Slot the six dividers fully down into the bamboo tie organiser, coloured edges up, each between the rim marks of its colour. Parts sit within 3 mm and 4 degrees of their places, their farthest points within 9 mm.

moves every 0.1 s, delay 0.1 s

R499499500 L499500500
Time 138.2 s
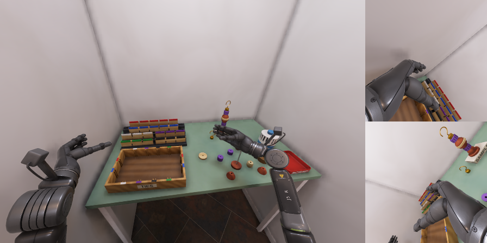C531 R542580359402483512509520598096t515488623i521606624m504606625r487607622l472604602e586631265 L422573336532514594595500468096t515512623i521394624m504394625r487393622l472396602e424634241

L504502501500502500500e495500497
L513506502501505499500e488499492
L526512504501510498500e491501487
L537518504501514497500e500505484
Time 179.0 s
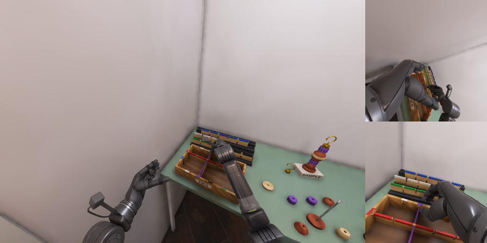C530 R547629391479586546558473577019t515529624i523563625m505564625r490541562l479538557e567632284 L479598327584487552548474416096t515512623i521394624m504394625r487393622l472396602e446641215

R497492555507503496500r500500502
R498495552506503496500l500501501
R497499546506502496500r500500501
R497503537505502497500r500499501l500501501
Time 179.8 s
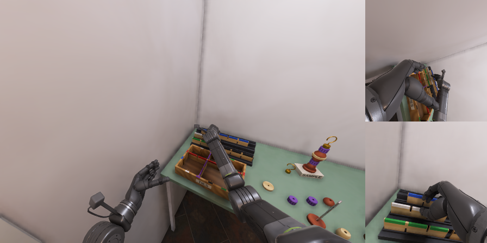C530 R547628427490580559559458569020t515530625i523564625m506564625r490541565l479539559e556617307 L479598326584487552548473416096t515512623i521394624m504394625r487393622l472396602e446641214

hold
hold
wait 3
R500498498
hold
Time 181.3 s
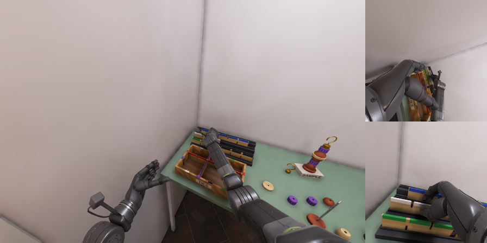C530 R547636429490580559560458568020t515530625i523564625m506564625r490540566l479539559e555618307 L479598326584487552548473416096t515512623i521394624m504394625r487393622l472396602e446641215

R499503499
hold
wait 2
Rt500506500i501496500m501495500
hold
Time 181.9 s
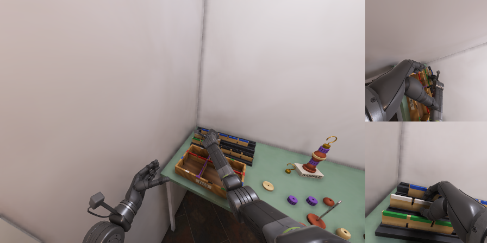C530 R547638429490580559560458568020t515530625i523564625m506564625r490540566l479539559e554618306 L479598326584487552548473416096t515512623i521394624m504394625r487393622l472396602e446641215

Ri500496500m500495500
Rt500505500i500496500m500495500
Rt500505500i500496500m500495500
Rt500505500i500496500m500495500
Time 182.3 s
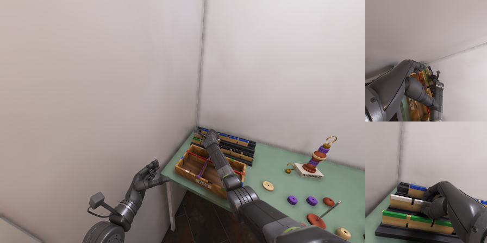C530 R547638429490580559560458568008t515536625i524559625m506558625r490540566l479539559e554618306 L479598326584487552548473416096t515512623i521394624m504394625r487393622l472396602e446641215

Rt500500499i500495500m500499499
Rt500500499i500495500
Rt500504499i499500500m500497499
Rt501516495i498497498m499493497r500500499l500500499
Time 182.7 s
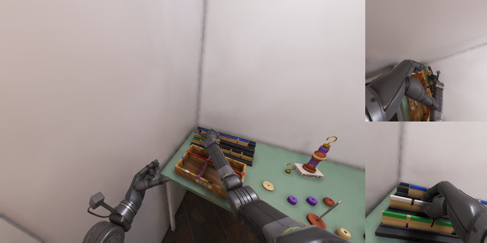C530 R547637429490580559560458568004t515536625i524555626m507556625r490540566l479539559e554618306 L479598326584487552548473416096t515512623i521394624m504394625r487393622l472396602e446641215

Rt503527490i498492496m499488495r500500497l500500497
Rt504532486i497487494m498484492l501500497
Rt504530486i497486494r500500497
Rm497484491r500500497l501501498
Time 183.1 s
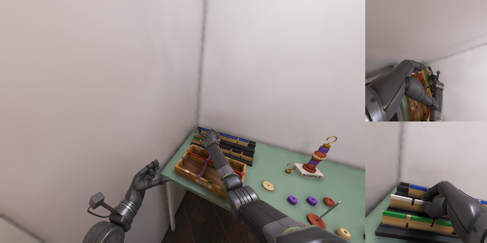C530 R547638429490580559560458568000t515541624i523555625m507555626r490540563l479539557e554618306 L479598326584487552548473416096t515512623i521394624m504394625r487393622l472396602e446641215

R500499500l500500498
Rt504528486m495484491r500500497l500500498
Rr500501497l500500498
R499500499
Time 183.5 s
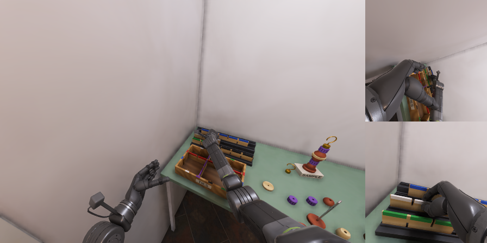C530 R547638429489580559560458568000t515541624i523555625m510555626r490540560l479540554e554618306 L479598326584487552548473416096t515512623i521394624m504394625r487393622l472396602e446641215

R499495499i498487494m495483490r500501498l500501498
R499486499
R499474498499499500500r500501498l500501498
R498466495498496501500e512495504
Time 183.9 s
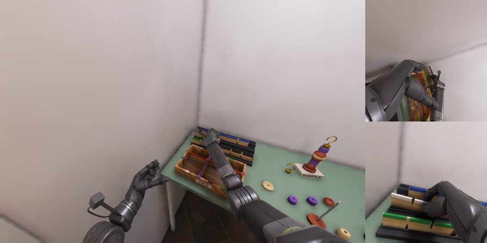C530 R547634429489580559559458568000t516540624i523554625m509554625r490541558l478541552e554618306 L479598326584487552548473416096t515512623i521394624m504394625r487393622l472396602e446641215

R495469491494489502500
R493482486490481502500t503529486i498489495r499501499l500501499
R491493482487476502500
R490498481486474501500
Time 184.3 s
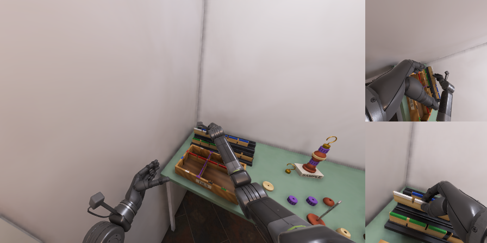C530 R545625424477585547546467583000t516540624i524554624m509553625r490542556l478542551e562615308 L479598326584487552548473416096t515512623i521394624m504394625r487393622l472396602e446641215

R489498480487473501500
R488498480488472500500
R486499479489472500500
R486499478489472499500
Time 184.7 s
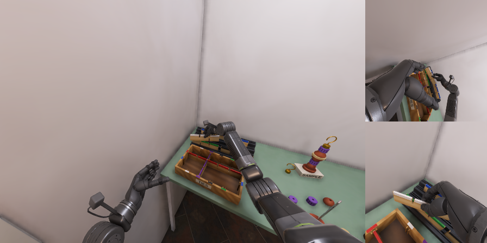C530 R539625415464592518510484598000t516540624i524554624m509553625r490542556l478542550e572610309 L479598326584487552548473416096t515512623i521394624m504394625r487393622l472396602e446641215

R486500476491472498500
R485500475493471499500i497490496r500501500
R484501474495471499500
R483501473497471500500
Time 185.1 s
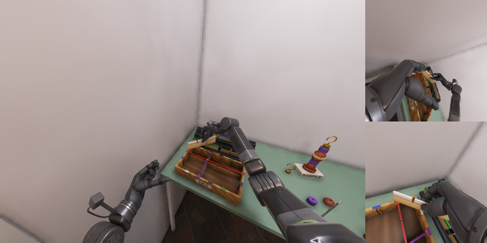C530 R533625404464593492469496595000t516540624i524554625m509553624r490543556l478542550e574605312 L479598326584487552548473416096t515512623i521394624m504394625r487393622l472396602e446641214

R482502471499471502500
R482503470501471504500
R484505472502474506500
R487506475502479507500
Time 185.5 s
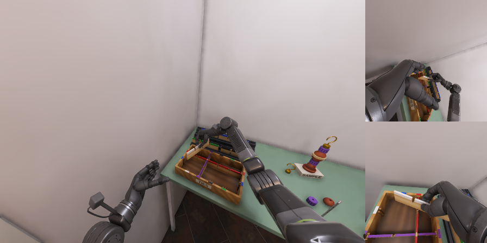C530 R526627392468592477433495574000t516540624i524554625m509553624r490543556l478542550e573604313 L479598326584487552548473416096t515512623i521394624m504394625r487393622l472396602e446641214

R489505479502484507500
R491504484502489506500
R494503490501494504500
hold
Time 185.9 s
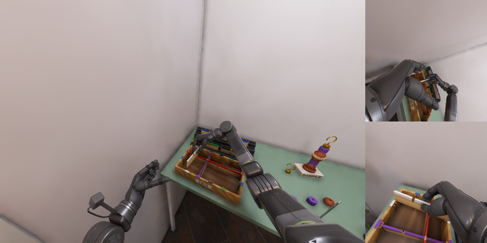C530 R521629384464589473419485557000t516540624i524554625m509553624r490543556l478542550e572608311 L479598326584487552548473416096t515512623i521394624m504394625r487393622l472396602e446641215

R499499498500499500500m496484491
hold
hold
R500499500l501498502
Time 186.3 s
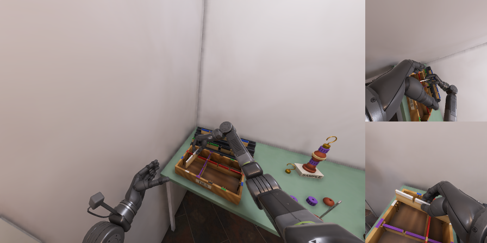C530 R521630383464589473419485556000t515540624i523555625m505553624r490543556l478542550e572608311 L479598326584487552548473416096t515512623i521394624m504394625r487393622l472396602e446641214

hold
Rl501498502
Rm500486492l502498502
hold
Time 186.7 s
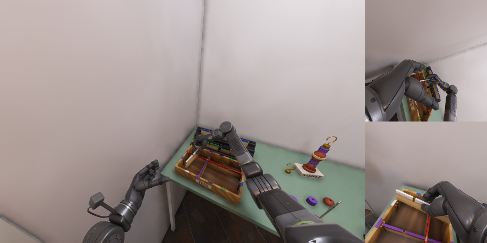C530 R521630383464589473419485556000t515540624i523555625m505552624r490543556l479540552e572608312 L479598326584487552548473416096t515512623i521394624m504394625r487393622l472396602e446641214

hold
hold
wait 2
R498499500499496500500
R498499501499492499500
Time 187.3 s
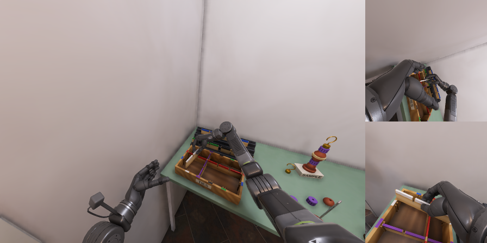C530 R521630383464589473419485556000t516540624i524555625m507553624r490543556l479538553e572608311 L479598326584487552548473416096t515512623i521394624m504394625r487393622l472396602e446641215

R497499502499491499500
R498499502499492499500
hold
hold
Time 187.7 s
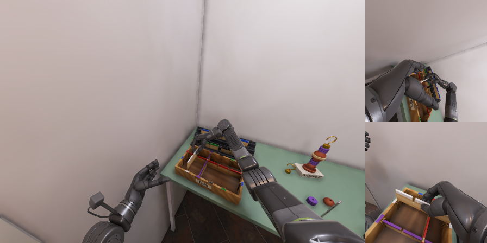C530 R521630384469589467413487547000t516540624i524555625m507553624r490543556l479538553e568602316 L479598326584487552548473416096t515512623i521394624m504394625r487393622l472396602e446641214

hold
hold
hold
hold
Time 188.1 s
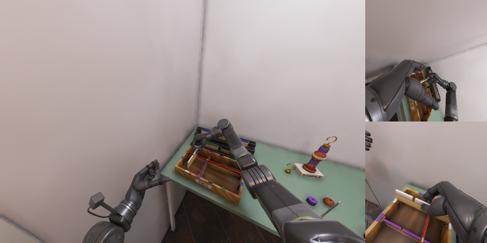C530 R521630384469589467412487546000t516540624i524555625m507553624r490543556l479538553e568602317 L479598326584487552548473416096t515512623i521394624m504394625r487393622l472396602e446641214

R499501499
R500503499500499500500
R500506499
R499508499
R499510499
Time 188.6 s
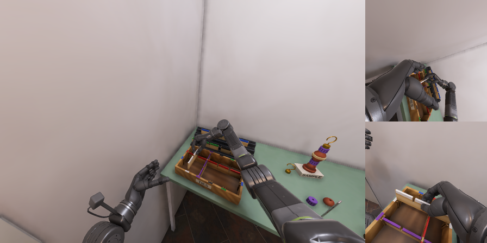C530 R521632384470589466412487545000t516540624i524555625m507553624r490543556l479538553e568602317 L479598326584487552548473416096t515512623i521394624m504394625r487393622l472396602e446641214

R499509499
R499505499
R499503499
hold
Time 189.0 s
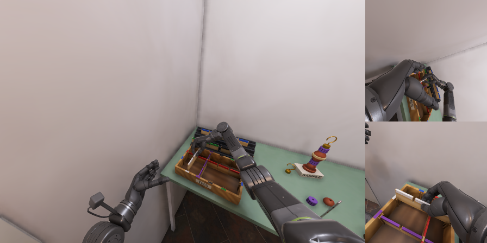C530 R521635384469589467412487545000t516540624i524555625m507553624r490543556l479538553e567603317 L479598326584487552548473416096t515512623i521394624m504394625r487393622l472396602e446641214

hold
R499499498
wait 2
R500499499
R501499501
R501499503
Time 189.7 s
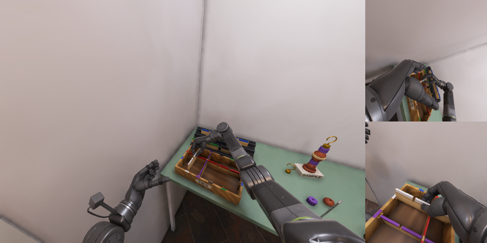C530 R521636385469589466412487545000t516540624i524555625m507553624r490543556l479538553e567602317 L479598326584487552548473416096t515512623i521394624m504394625r487393622l472396602e446641214

R501499502
R501499501
R501501501
R501502501
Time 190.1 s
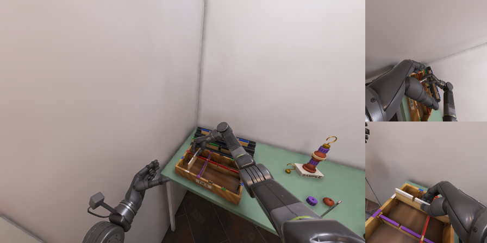C530 R522636385470589466412487545000t516540624i524555625m507553624r490543556l479538553e567601318 L479598326584487552548473416096t515512623i521394624m504394625r487393622l472396602e446641215

R501504501
R501505502
R501505501
R501506501
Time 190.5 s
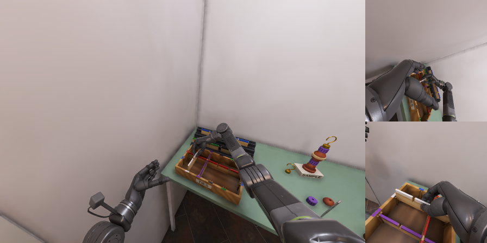C530 R522638385469589466412487545000t517540624i524555625m507553624r490543556l479538553e566602318 L479598327584487552548473416096t515512623i521394624m504394625r487393622l472396602e446641215

R501507501
R500507500
R500506500
R500506500
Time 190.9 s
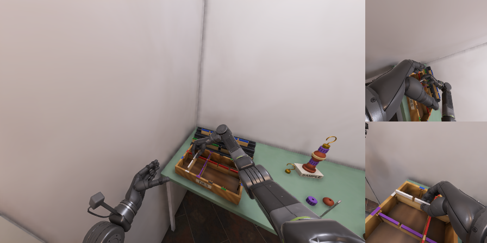C530 R522640385470589466412487545000t517540624i524555625m507553624r490543556l479538553e566603317 L479598327584487552548473416096t515512623i521394624m504394625r487393622l472396602e446641215

R500506500
R500506500
R500508500
R500507500
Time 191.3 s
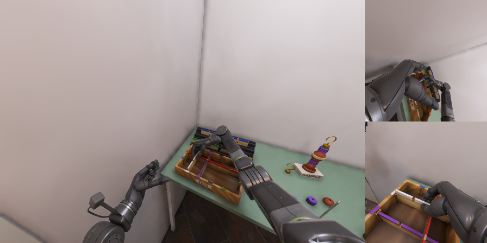C530 R521642385469589467412487545000t516540624i524555625m507553624r490543556l479538553e566603317 L479598327584487552548474416096t515512623i521394624m504394625r487393622l472396602e446641215

R500506500
R500505500
R500504500
R500505500
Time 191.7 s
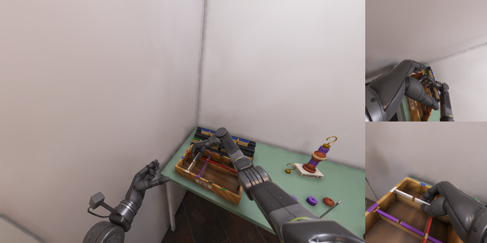C530 R521645385470589466412487545000t516540624i524555625m507553624r490543556l479538553e565603317 L479598326584487552548473416096t515512623i521394624m504394625r487393622l472396602e446641215

R500505500
R500505500
hold
R500503499
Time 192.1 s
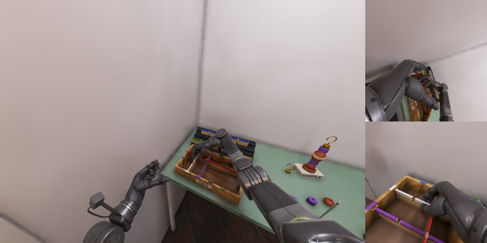C530 R522647385469589466412487545000t517540624i524555625m507553624r490543556l479538553e565603317 L479598327584487552548473416096t515512623i521394624m504394625r487393622l472396602e446641215

hold
hold
R499501499t501518493i499493498m498491496l500500501
R499499499t500503499i500499499m500498499l500500501
R500498499t500499500i500501500m500501500l501500500
